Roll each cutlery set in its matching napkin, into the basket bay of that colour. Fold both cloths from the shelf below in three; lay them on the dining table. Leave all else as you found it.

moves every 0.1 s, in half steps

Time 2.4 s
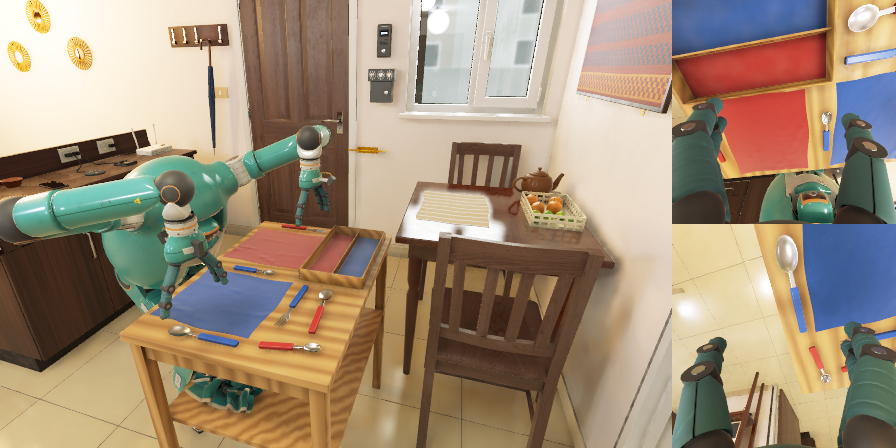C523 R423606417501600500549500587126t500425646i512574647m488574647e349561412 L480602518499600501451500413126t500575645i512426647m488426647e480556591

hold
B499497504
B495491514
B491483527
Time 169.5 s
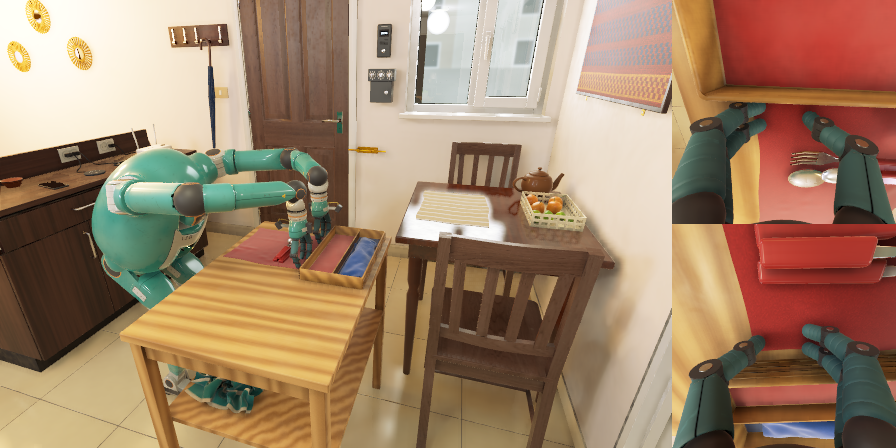C523 R470641519504600499531499595041t500470645i512528646m488528646e403576481 L485643562504600499469500405040t500529645i512472647m488472646e451583631

R502506502 L500506496
R502506504t500505500i500496500 L498506494t500495500
R502508504t500505500i500495500m500495500 L498508494t500495500i500506500m500504500
R502508502t500505500i500495500m500495500 L498506494t500495500i500506500m500504500
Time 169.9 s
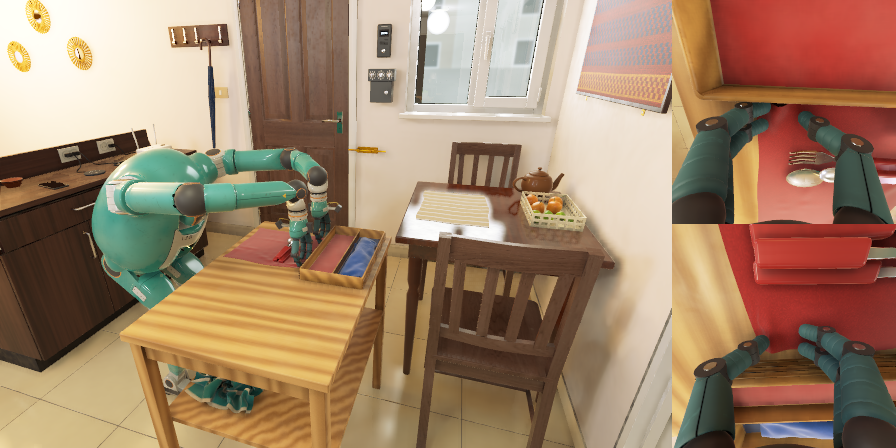C523 R470641520504600499531499595031t500475645i512524646m488523646e403576482 L484643562504600499469500405031t500524645i512478647m488475646e451583630

R502506504t500505500 L497506492t500495500m500504500
R502506504t500505500i500496500m500495500 L499506492t500495500i500506500m500504501
R502506504t500505500i500496500m500495500 L500506494t500495500i500506500m500504501
R502506504t500504500i500496500 L498506494t500495500i500506500m500504501
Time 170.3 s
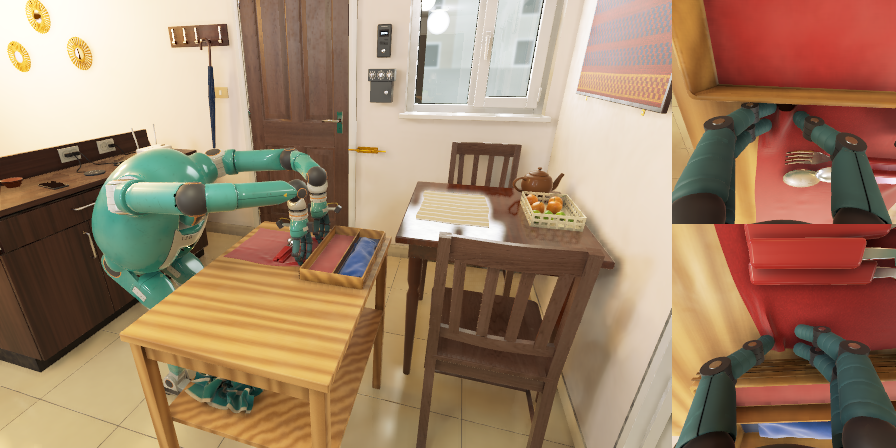C523 R470641520504600499531500595020t500481645i512519646m488517646e404576483 L484643560504600499469500405019t500518645i512484647m488479646e451583629

R502506506t500504500i500496500m500495500 L497508492t500495500i500506500m500504500
R502508506t500504500i500496500m500495500 L497506492t500495500i500506500m500505500
R502506506t500504500m500495500 L500506494t500495500i500506499
Rt500504500i500497501m500495500 L500506494t500495500i500506500m500504501
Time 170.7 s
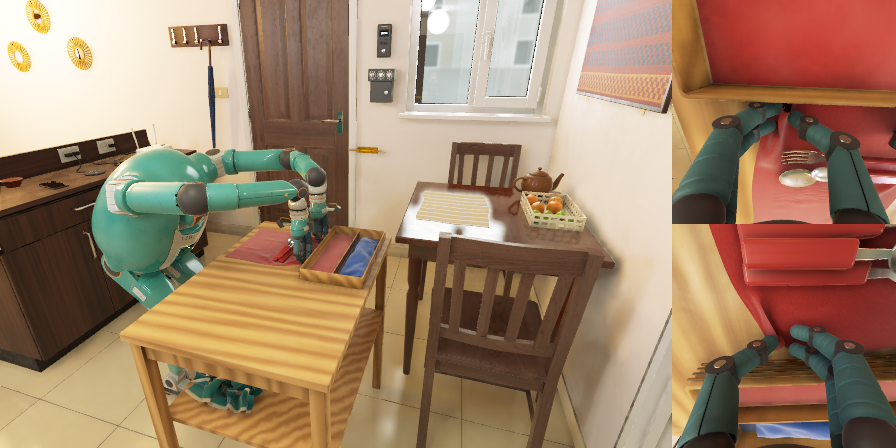C523 R471641522504600499531500595010t500486645i512515646m488512646e404576484 L484643559504600499469500405008t500512645i512491647m488484646e451583628

R502506504t500504500i500497501m500495500 L500506494t500495500i500506500m500504501
R502506506t500504501i500497501m500495500 L500506496t500495500i500505500
Rt500504500i500496500m500495500 L500508498t500495500i500506500m500504501
R500508500t500504500i500496500m500495500 Lt500494499m500505500
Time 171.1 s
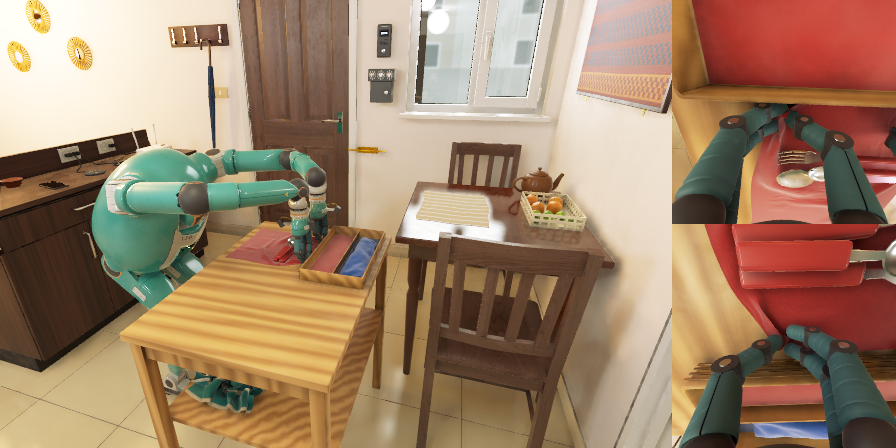C523 R471641523504600499531500595001t500490645i512511646m488507647e405576485 L483643558504600498469500405000t500508646i512495648m488489647e451583627

Rt500505500i500496500m500495500 L500508500t500494499m500505500
R500506498i500496500m500495500 L500508500t500498499i500502499m500506500
Rt500504500i500496500 Lm500506500
Rt500499500i500495500 L500508500m500507499
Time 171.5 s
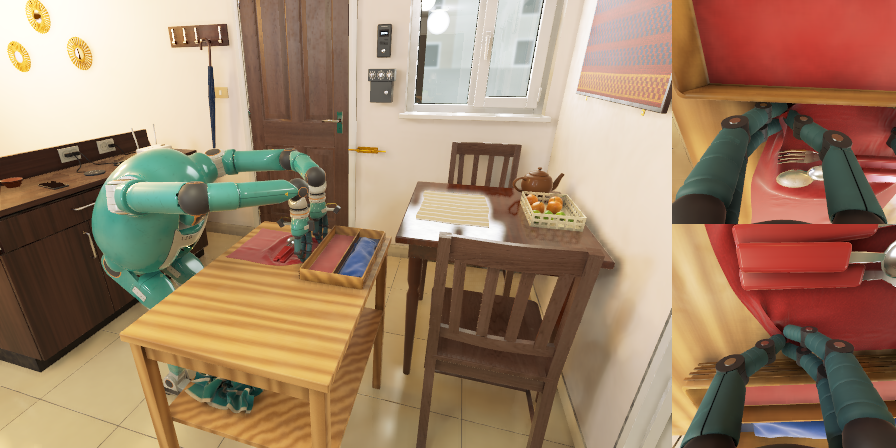C523 R471641523504600499531500595000t500493646i512507647m488504648e405576484 L483643558504600498469500405000t500508647i512495648m488493647e451583628

Ri500495500m500498499 Lt500497498i500504498m500502499
Ri500495500m500498499 Lt500492497i500507497m500503498
R500508498t500502500i500499500m500497499 Lt500488495i500510496m500506497
Rt500506498i500497498m500495498 Lt500486494i500512495m500509496
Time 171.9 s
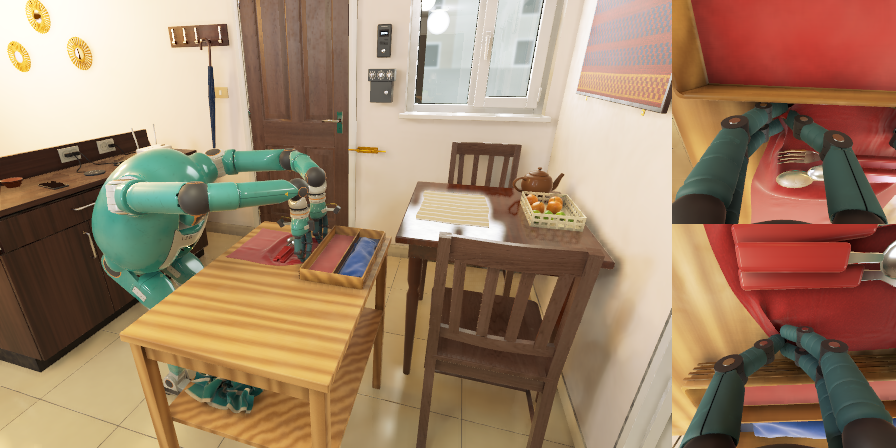C523 R471641523504600499531500595000t500492646i512504647m488502647e405576484 L483643558504600498469500405000t500508646i512496648m488494647e451583628

Rt500510496i500494497m500492497
Rt500512494i500491496m500491496
hold
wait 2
R500502500
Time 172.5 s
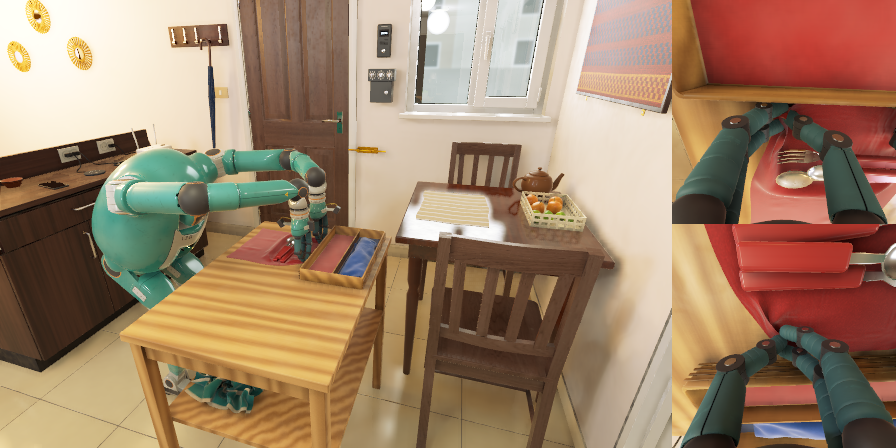C523 R471641523504600499531500595000t500495645i512504646m488499646e405576484 L483643558504600498469499405000t500508646i512496648m488494646e451583628

hold
R502498500500500502500
R500494498500500504500
R500492500i500496498
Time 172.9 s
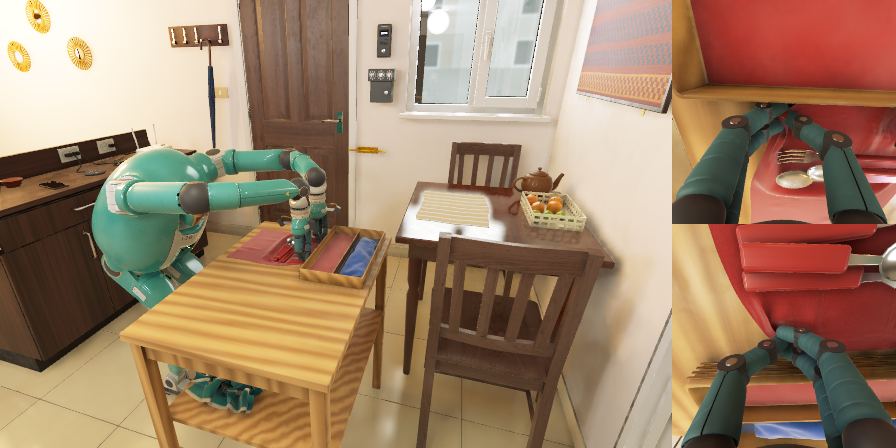C523 R471640522502600499531500595000t500496644i512500645m488499646e405576485 L483643558504600498469499405000t500508646i512496648m488494646e451583628

R500494500
hold
hold
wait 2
R500500500500502502500t500505497i500498498m500496497
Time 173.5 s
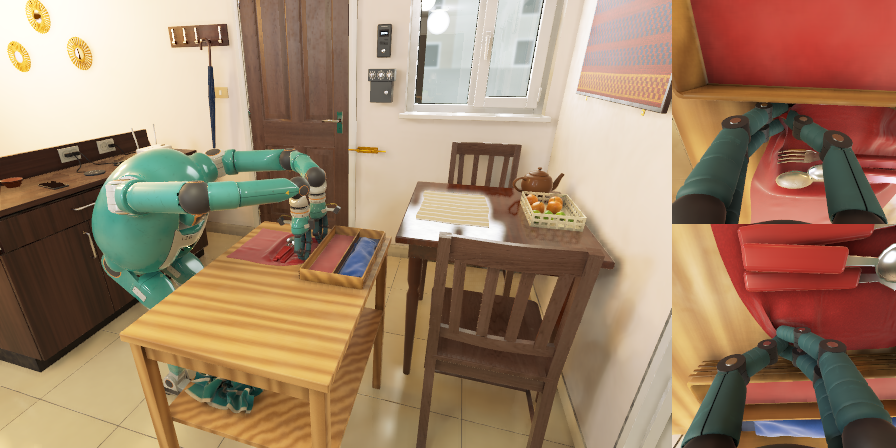C523 R471639522502600499531500595000t500496644i512500645m488499646e405576485 L483643558504600498469499405000t500508646i512496648m488494646e451583628

Rt500494500i500509501m500508500
R502498498t500482501i500516501m500521501
Rt500480502i500522502m500518501
R500498496502500500500t500482502i500519501m500520501
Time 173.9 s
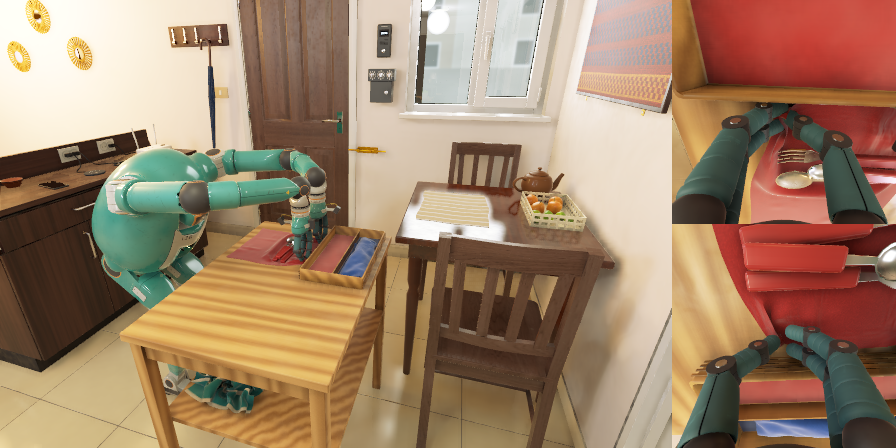C523 R471639522501600499531500595013t500483645i512513646m488513646e405576485 L483643558504600498469499405000t500508646i512496648m488494646e451583628

R498498496502500502500
R498498494
R500498494
R500498494500500502500
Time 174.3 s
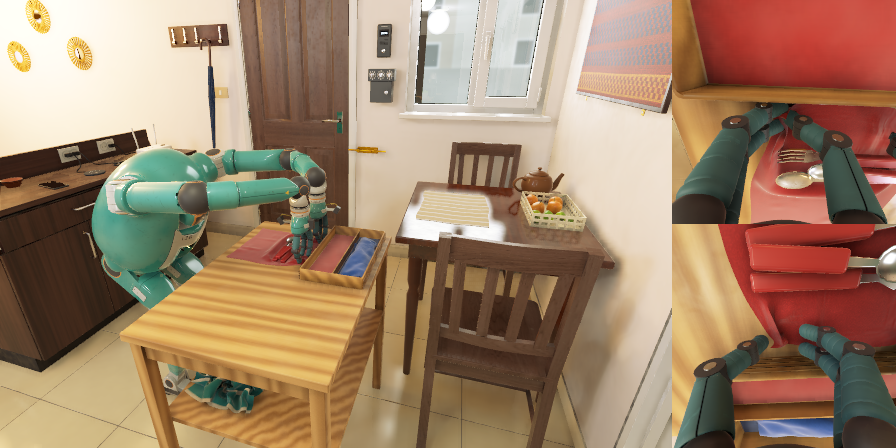C523 R470638521500600500531500595034t500474646i512525646m488524647e405576484 L483643558504600498469499405000t500508646i512496648m488494646e451583628

hold
R500500498
hold
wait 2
R500502500 L500504500
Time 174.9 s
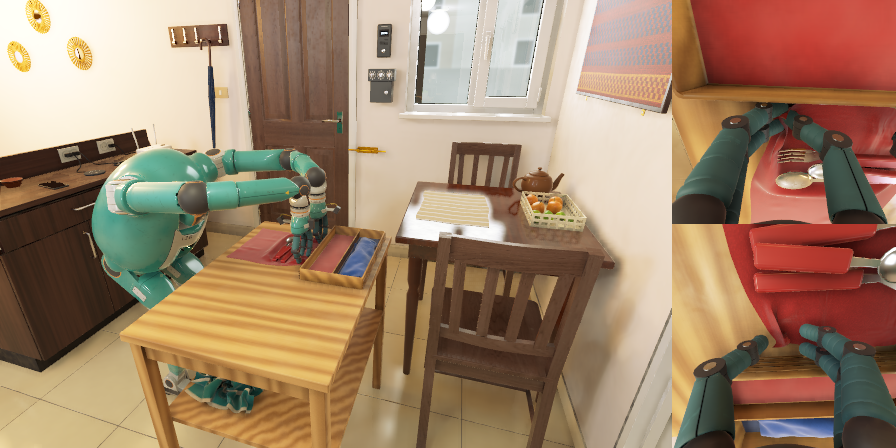C523 R470638521500600500531500595034t500474646i512525646m488525647e405576484 L483643558504600498469499405000t500508646i512496648m488494646e451583628

R498504502 L498504500502502502500
R496510504 L496500500
R496512504 L496498500
R496510504 L496496500
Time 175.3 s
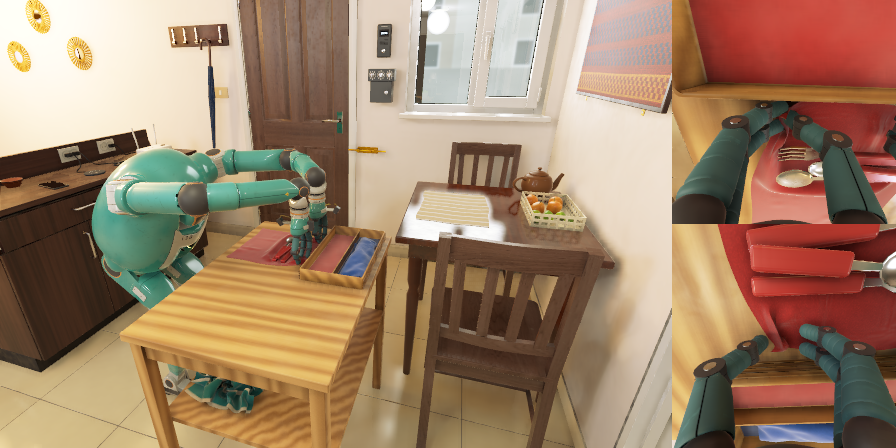C523 R469640521499600500531500595034t500474646i512525646m488525647e405577484 L483643558503600499468500405000t500508646i512496648m488494646e451583627

R498506504
hold
R500502500500498500500
hold
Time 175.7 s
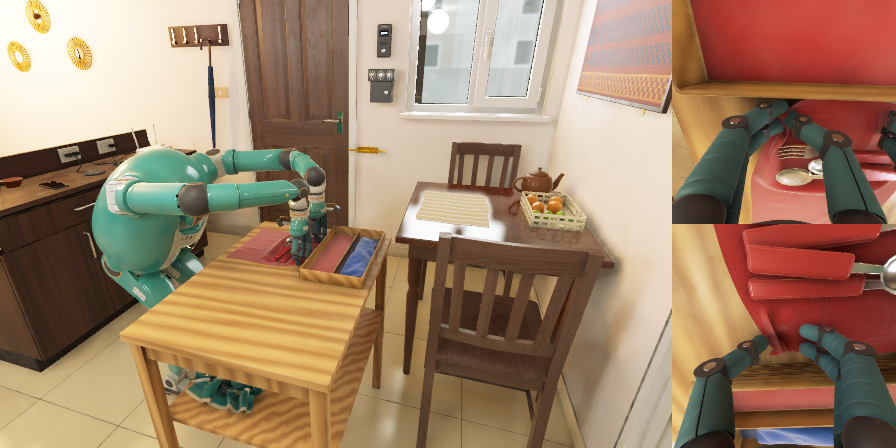C523 R469641522500600500531500595034t500474646i512525646m488525647e405577484 L482642558503600499468500405000t500508646i512496648m488494646e451583627

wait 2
R500502500
R500504500
R500506500
R500508500
hold
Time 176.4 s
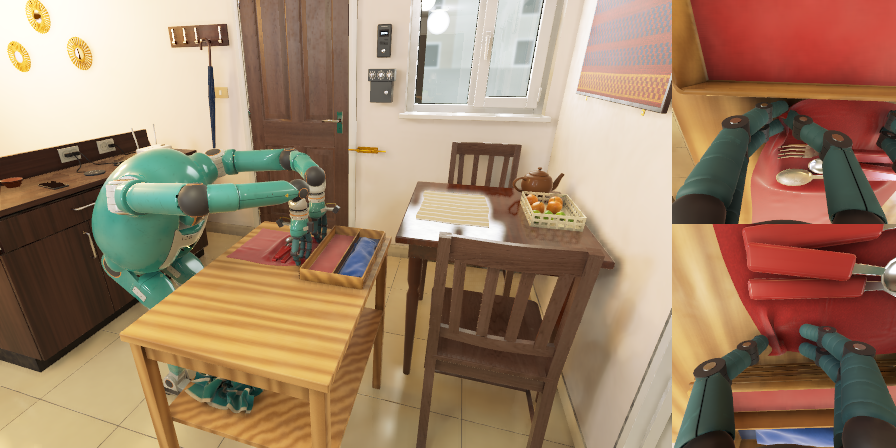C523 R469641522500600500531500595034t500474646i512525646m488524646e405577484 L482642558503600499468500405000t500508646i512496648m488494646e451583627

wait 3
Rm500501500
Rt500501499m500501500
Rm500502501
hold
Rt500504500i500497500m500498501 L500500498
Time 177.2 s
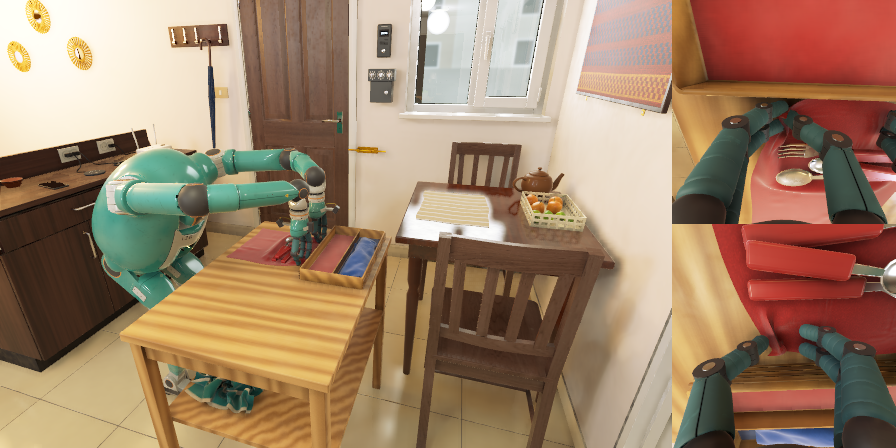C523 R469641522500600500531500595033t500475645i512525646m488524646e405577484 L482642558503600499468500405000t500508646i512496648m488494646e451583627

Ri500496501m500497501 L498500496
R498506496m500496501 L496500494
Rt500504500i500496500m500496500 L494500494
R498508494t500504500i500495500m500495500 L494498494
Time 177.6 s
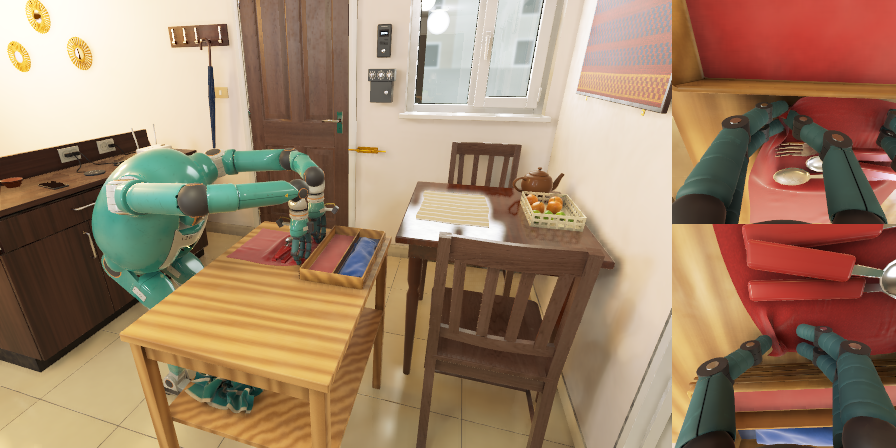C523 R469641522500600501530499595026t500478645i512521647m488521647e404577484 L481642557503600499468500405000t500508646i512496648m488494646e451583627

Ri500495500m500495500 L496498494
R498508494t500504500i500495500 L493500492
Rt500504500i500495500m500496500 L493500492
R498508494i500495500m500496500 L496500494
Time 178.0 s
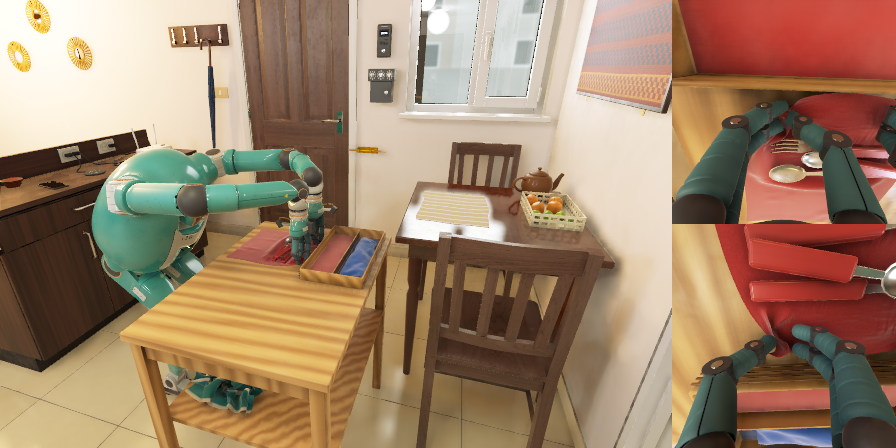C523 R469641521500600501530499595017t500482645i512517646m488517646e404577483 L480642556503600499468500405000t500508646i512496648m488494646e451583626

Rt500504500i500495500m500496500 L496500494
R498508494t500504500i500495500m500496500 L494500494
Ri500496500 L493498492
Rt500504500i500495500m500496500 L496498494
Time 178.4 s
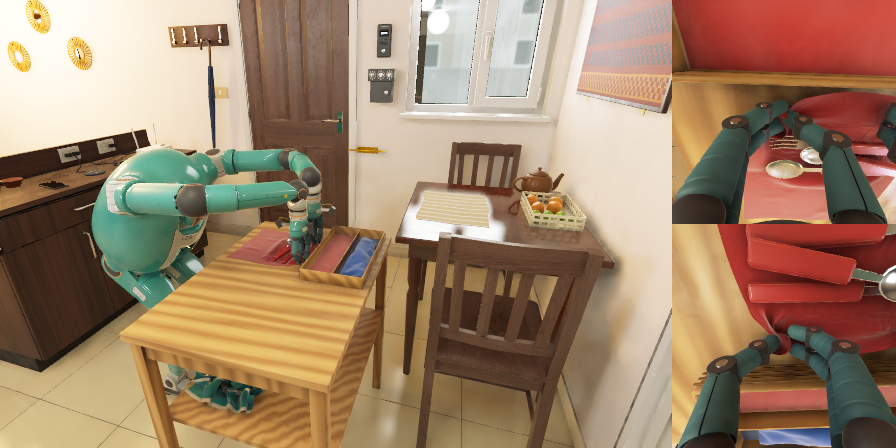C523 R469641521500600501531499595008t500487645i512512646m488512646e404577483 L479642555503600499468500405000t500508646i512496648m488494646e451583625

R500508496t500504500 L498500496
Rt500504500i500496500m500496500
Rt500504500i500495500
Rt500505500m500496500
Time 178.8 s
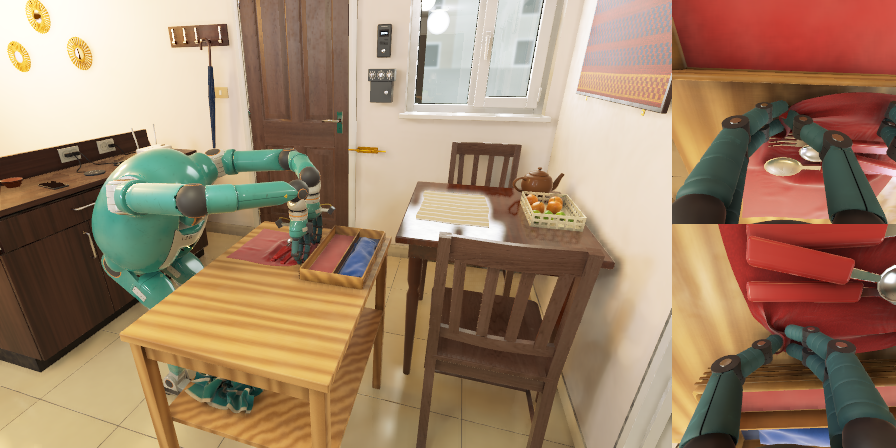C523 R469641520500600500531500595002t500490645i512509647m488509646e404577483 L478641554503600499468500405000t500508646i512496648m488494646e451582625

Rt500505500i500495500m500496500
Rt500505500i500495500m500496500
Rt500506500i500494500m500495500
Rt500507499i500493499
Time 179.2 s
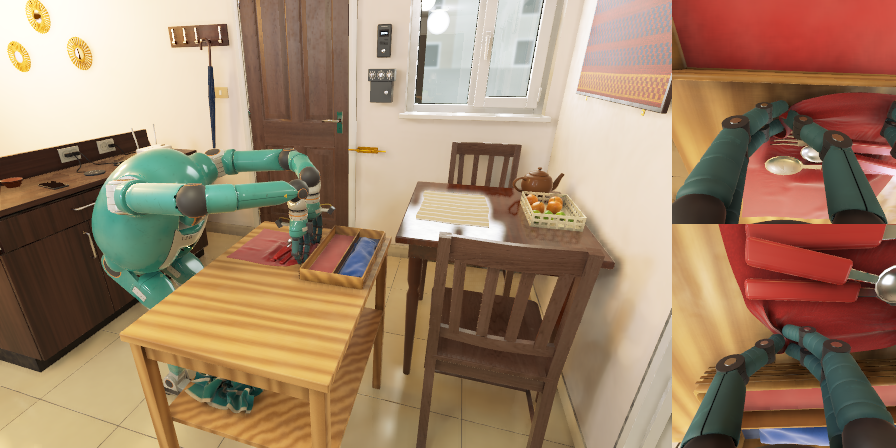C523 R469641520500600500531500595000t500492647i512506648m488508647e404577483 L478641554503600499468500405000t500508646i512496648m488494646e451583625

Rt500502499i500498499m500493499
Rt500505498i500496498m500496499
Rt500509496i500492497m500493497
Rt500514494i500489496m500491496
Rt500516493i500488495m500489495
R498508500498500500500 L502498500
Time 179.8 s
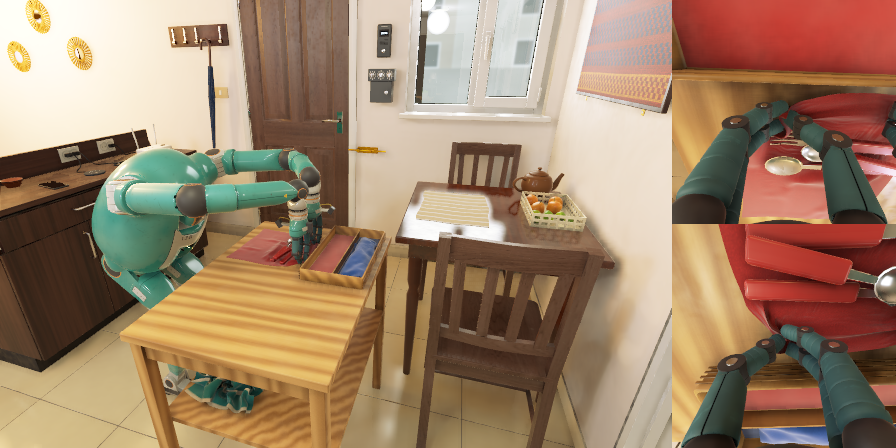C523 R469641520500600500531500595000t500493647i512505648m488507648e404577483 L478641554503600499468500405000t500508646i512496648m488494646e451583625

R498504500498502498500t500515493 L500494502500500498500
R496496504498502494500 L498488504500498494500
R492484507497500490500 L499480508497498492500
R491476509495500488500 L495476510495500488500
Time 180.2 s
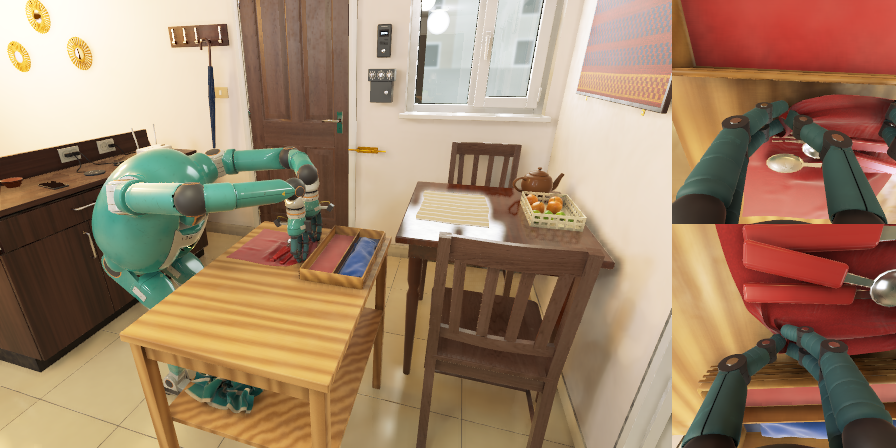C523 R468639521505600498531500595000t500494647i512505648m488507648e403575481 L478639555507600498469500405000t500508646i512496648m488494646e451581627

R489474511495500486500 L491478509495500486500
R487478511495500484500 L487482509495500486500
R485484509495500484500 L485484509495500484500
R483486509495500484500 L483488509495500484500
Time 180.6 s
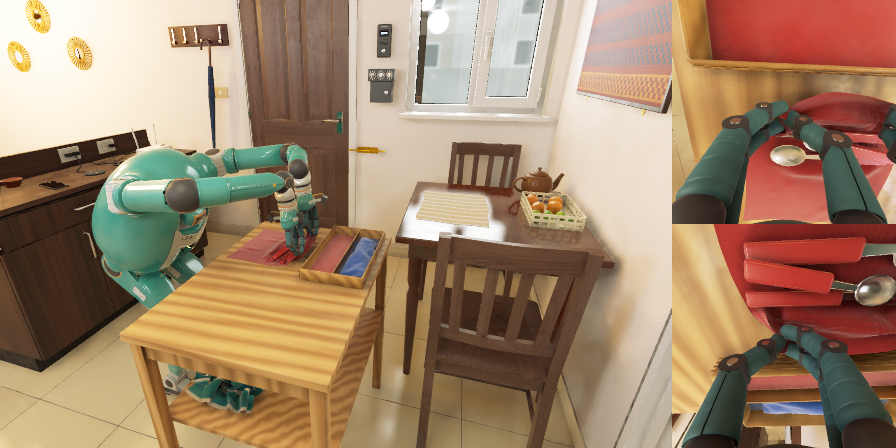C523 R465634523516599494531500595000t500494647i512505648m488507648e399571477 L476634557518598494469500405000t500508646i512496648m488494646e451578634

R481488510495500484500 L483490509497500486500
R479490510495500484500e485480487 L483492509497500486500
R477492510495500484500 L481492508495500484500
R479492508495500484500 L481494508495500486500
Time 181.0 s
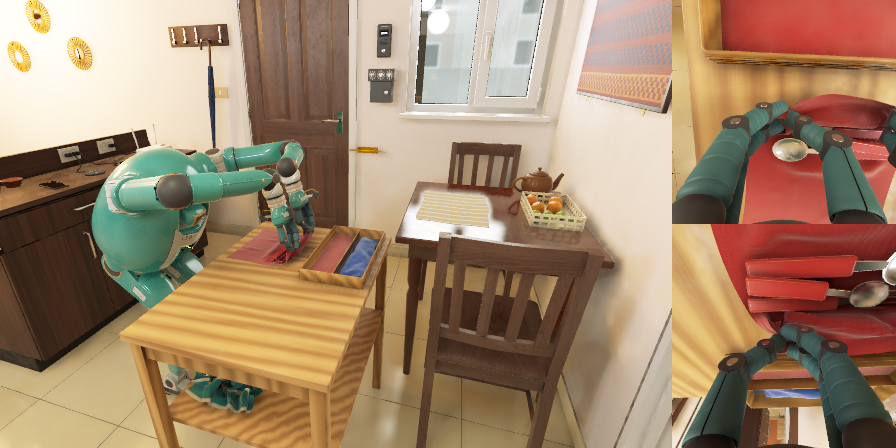C523 R461632525528595490531500595000t500494647i512505648m488507648e396567474 L472632559530595491469500405000t500508646i512497648m488494646e451576639

R481496508495500486500 L481496508495500488500
R484496505497500490500 L486498505495500490500
R488498505498500494500 L490500503498500494500
R494500502500500496500
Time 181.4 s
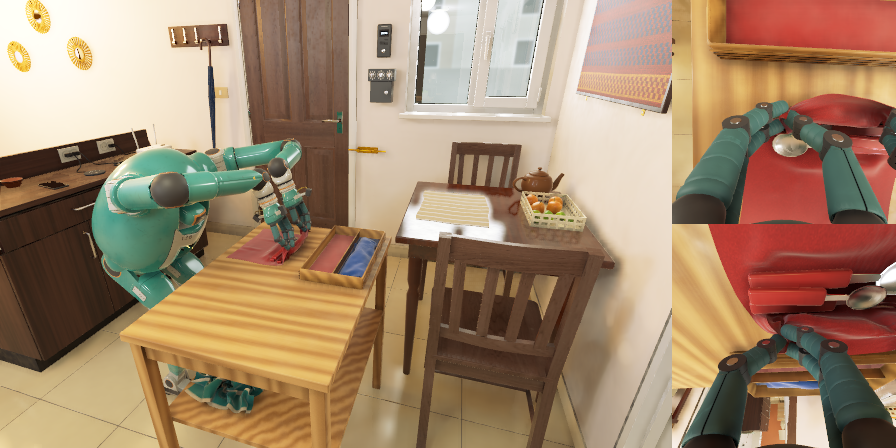C523 R458631526536592488531500595000t500494647i512505648m488507648e394566472 L469631560537592488469500405000t500508646i512497648m488494646e450576642

hold
hold
hold
R498500500498500498500 L496500502500500498500
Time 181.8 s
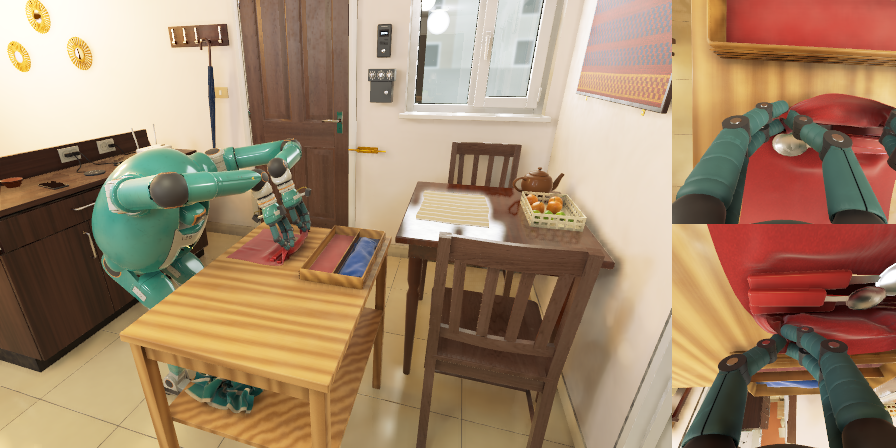C523 R457631526537592488531500595000t500494647i512505648m488507648e394566472 L469631560537592488469500405000t500508646i512497648m488494646e450576641

R494500500498500496500 L492500503500500494500
R486500501497500492500 L488502505497500492500
R480500502497500490500 L483502507497500490500
R476502502495500486500 L479504510497498486500
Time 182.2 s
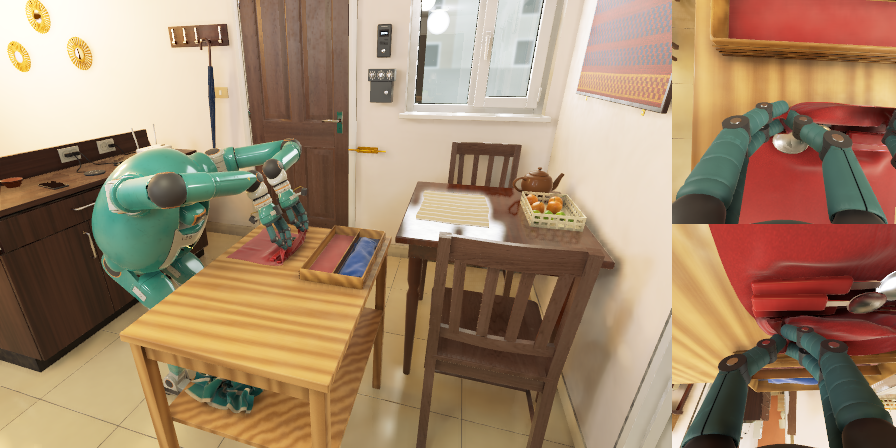C523 R455631526542590486531500595000t500494647i512505648m488507648e393566471 L466632561542590487469500405000t500508646i512497648m488494646e450576643

R474502504495500484500 L477506510495500484500
R472504504495500484500e494494496 L475510510495500482500
R472506504495500484500 L473510510495500482500e500502504
R472508504495500484500e498502496 L473512510495500484500e500502500
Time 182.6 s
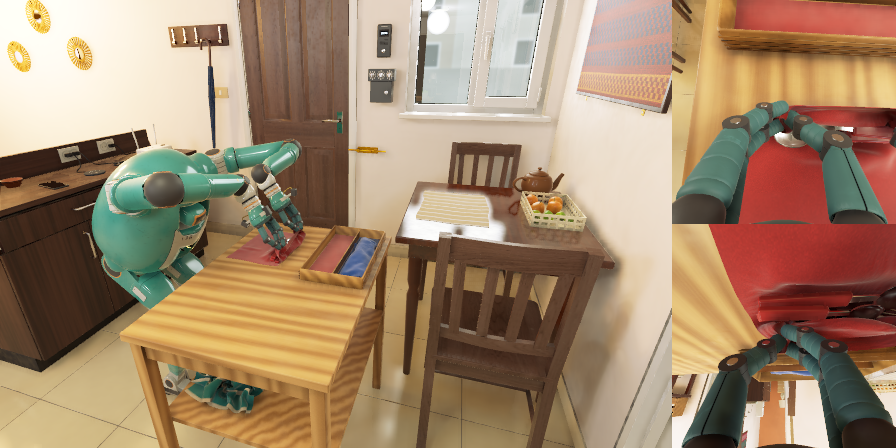C523 R449632527553583483531500595000t500494647i512505648m488507648e391565470 L461633563553583483469500405000t500508646i512497648m488494646e450576644

R472512502493500485500 L475514510495500484500
R474516504495500486500 L477518508495500486500
R478518504497500488500 L481518508497500488500
R486512501497500492500 L486514505497500490500
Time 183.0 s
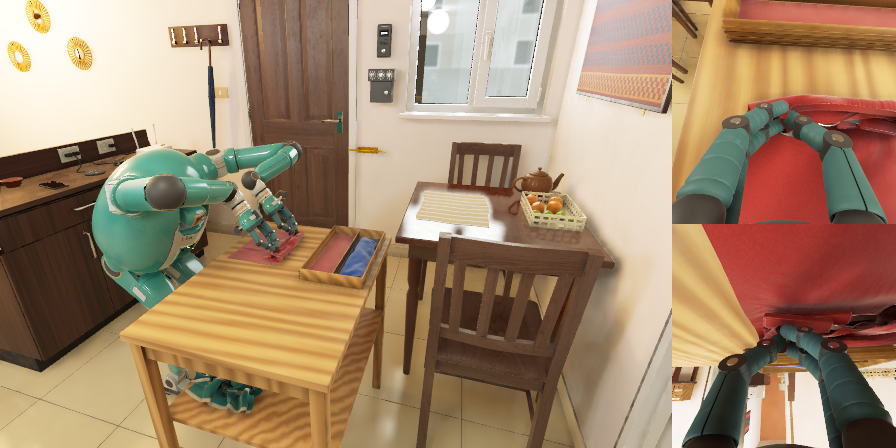C523 R444634528562576480531500595000t500494647i512504647m488507648e392568470 L456636565562576480469500405000t500508646i512497648m488494646e451579643

R492508501498500494500t500512494i500491496m500490496 L492508503
R496506500t500514493i500490495m500489495 L496504502500500498500
Ri500489495
hold
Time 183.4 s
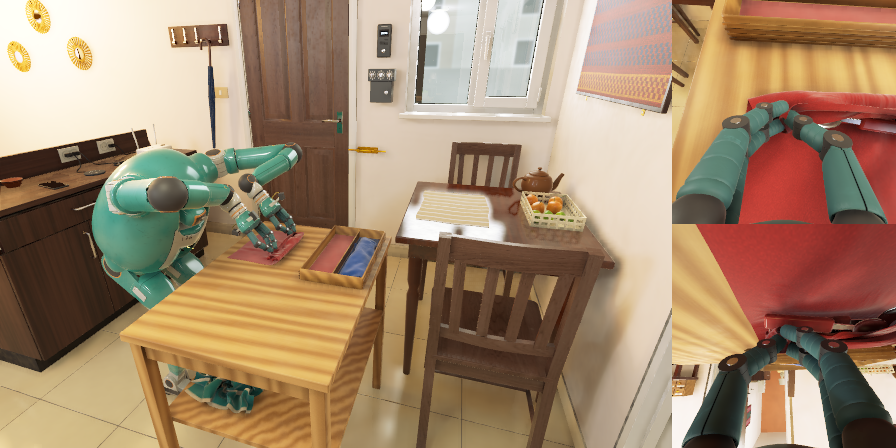C523 R443635528564574479531500595000t500494647i512504647m488507648e393569470 L455637565564574479469500405000t500508646i512497648m488494646e451580642

hold
hold
R498504498 L498502500
R494504498 L496502502
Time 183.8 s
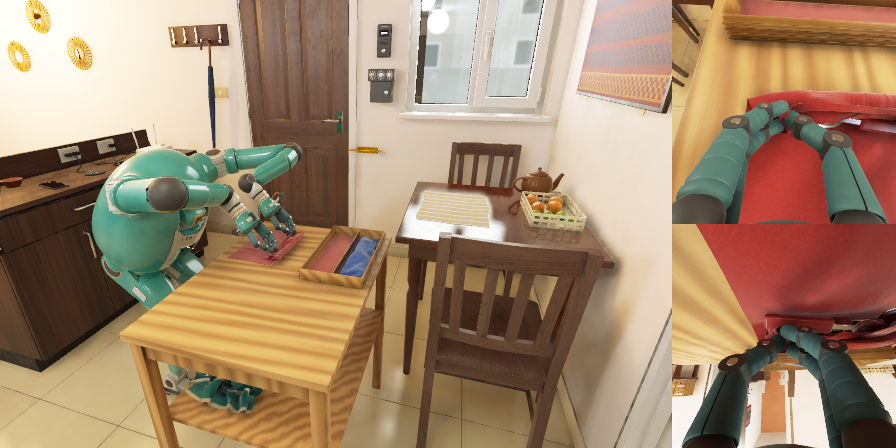C523 R442635528564574479531500595000t500494647i512504647m488507648e393569470 L454638565564574479469500405000t500508646i512497648m488494646e451580642

R490504499 L490502505
R486504501 L488504505
R488502501500502502500 L490504503
R494502500 L494502502
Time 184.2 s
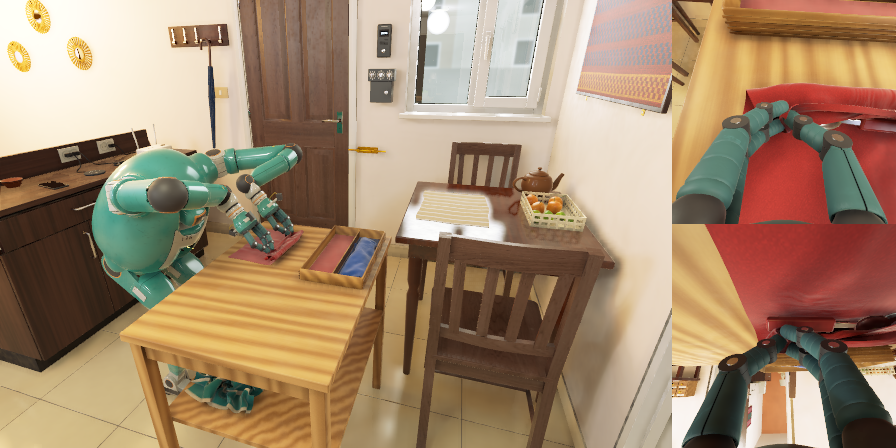C523 R440636528563575479532500595000t500494647i512504647m488507648e393569470 L452638566564574479469500405000t500508646i512497648m488494646e451581642

R498500500 L496500502
hold
hold
hold
hold
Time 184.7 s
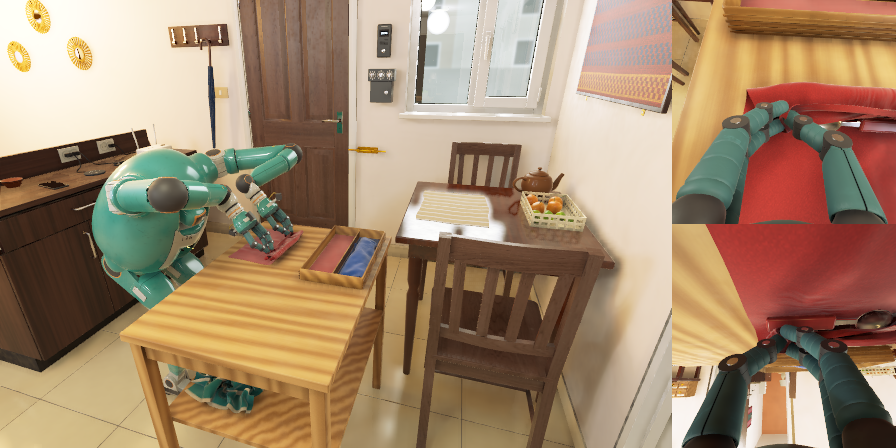C523 R440636528563575479532500595000t500494647i512504647m488507648e393569470 L452638566564574479469500405000t500508646i512497648m488494646e451581642

R498502500t500511494i500492496m500492496 Lt500490495i500508496m500506497
R496502500t500498497i500504498m500503498 L498502502t500502498i500496498m500495499
R492502499498498500500t500484499i500517499m500515499 L494504506t500515499i500482499m500484500
R488502499t500479500i500520500m500519500 L491504509t500519499i500481499m500481500
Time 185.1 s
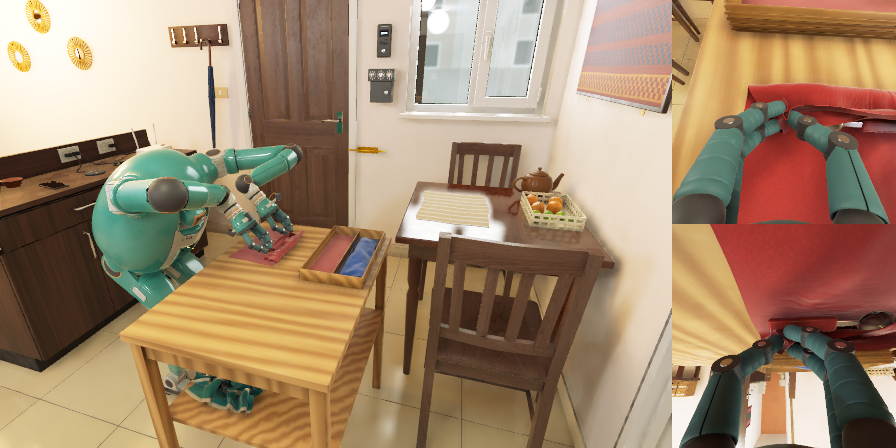C523 R438636528563575479531501595008t500487645i512512646m488513646e393569470 L451639567564574479469500405010t500514645i512489646m488486646e451581642

R486502501t500481501i500519501 L489502509500500502500t500518500i500480500m500483501
R484502501t500490500i500511500m500509500 L489502509t500509500m500491500
R484502501i500505500 L489504511i500494500m500496500
R486500499 L487504511
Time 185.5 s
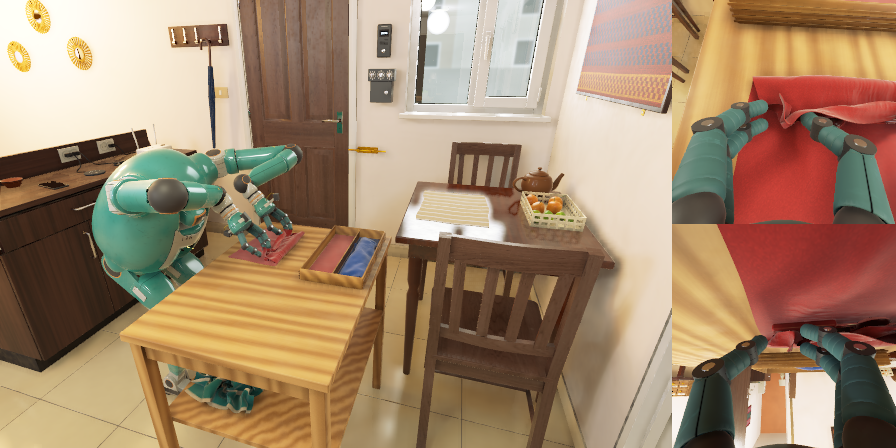C523 R435636528563574479531501595036t500473645i512526647m488526647e393569470 L448639569563575479469500405036t500527645i512474646m488474646e451582643

R484500499500500502500 L487502511500500502500
R484502501502500504500e498494502 L487502511500500504500
R486502501502500504500 L489502509500500504500
R488502501 L491502507
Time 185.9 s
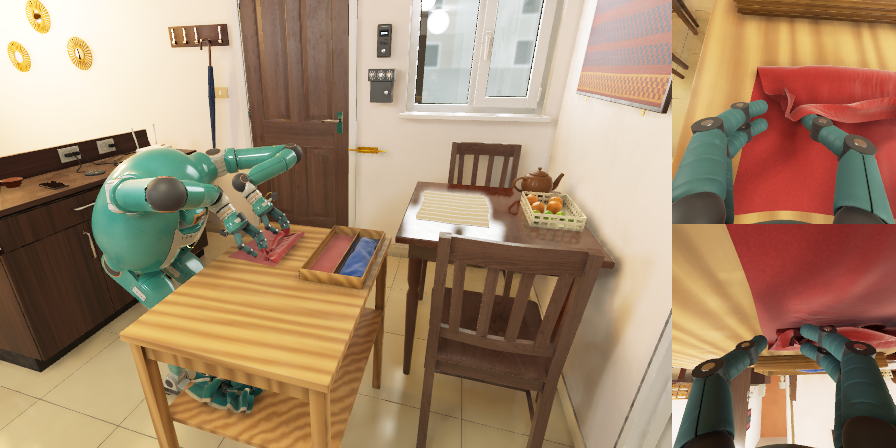C523 R431637529562576480531500595036t500473645i512526647m488526646e392568469 L445640571562576479469499405036t500527645i512474646m488474646e451581644

R492502499500500502500 L492502507502500502500
R496498500500500502500 L496498504
R498498500 L498498500500500502500
L500500500
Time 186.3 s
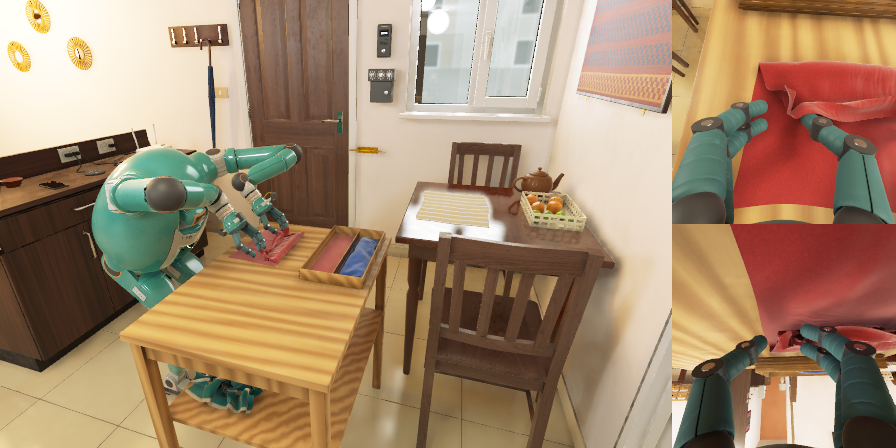C523 R430637529561577480531501595036t500473645i512526647m488526646e392568469 L445639572561577480469500405037t500527645i512474646m488474646e451581644

hold
hold
hold
hold
hold
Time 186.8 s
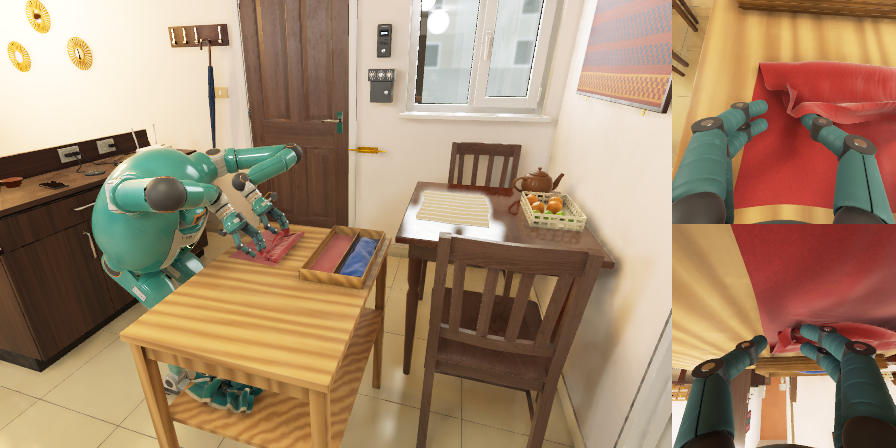C523 R430637529561577480531501595036t500473645i512526647m488526646e392568469 L445640572561577480469500405037t500527645i512474646m488474646e451581645

R496496502502500504500 L496496502500500502500
R494492502503500508500 L492490505502500506500
R490482505505500514500 L489480507505500514500
R483476507508500519500 L485474509508500519500
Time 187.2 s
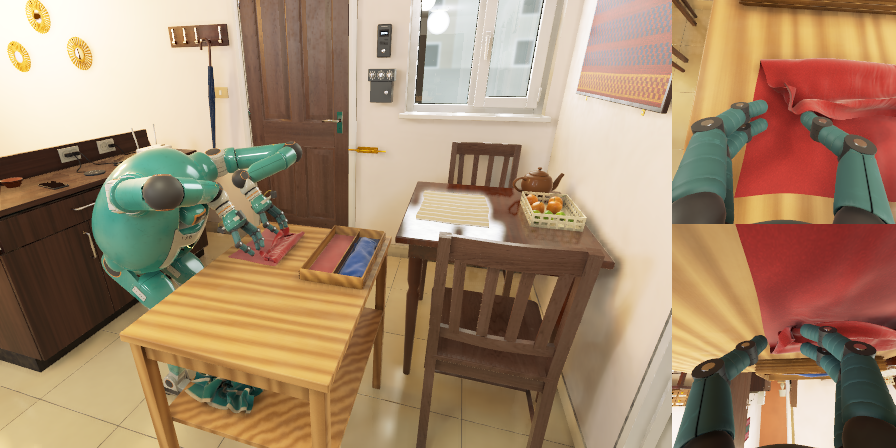C523 R429635529556581482531500595036t500473645i512526647m488526646e390566468 L443637573556581481469500405037t500527645i512474646m488474646e450579646

R479474510508502523500 L479472512508500523500
R477476510508502527500 L475474514510500527500
R475482512510500529500 L477480514510500529500
R475488512510500527500 L479488512510500529500e493480515
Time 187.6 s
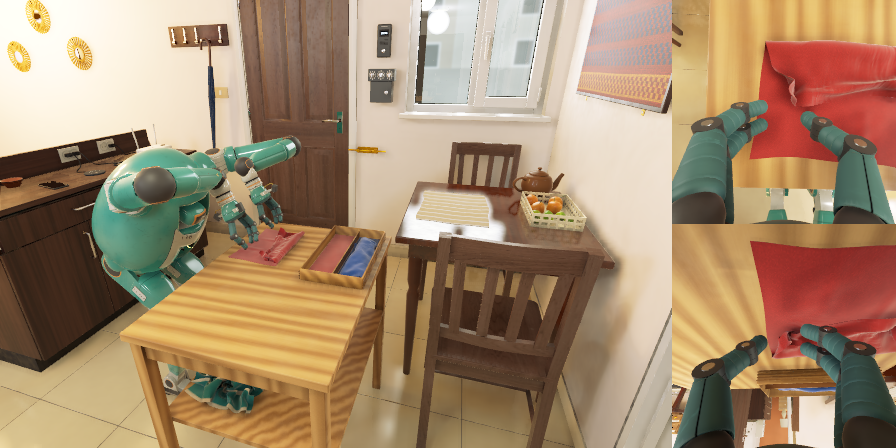C523 R423630531539591487531500595036t500473645i512526647m488526646e387561467 L438632576539591487469500405037t500527645i512474646m488474646e449574649

R477494512510500527500 L479492512510500527500
R477496512510500529500e496494500 L479494514508500527500
R477494512510500529500 L479496512508500529500
R477496512508500527500 L479496512510500529500
